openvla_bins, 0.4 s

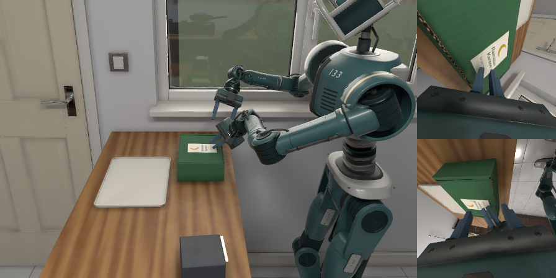R 57 -79 1626, -30 94 -15, 93 32 17, 65. L 22 19 1558, -64 43 64, -56 -83 -1, 13. Base. Camera 765, 1 -91 -42

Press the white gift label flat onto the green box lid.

128 128 128 128 128 128 150 120 118 123 128 128 128 31 128 128 128
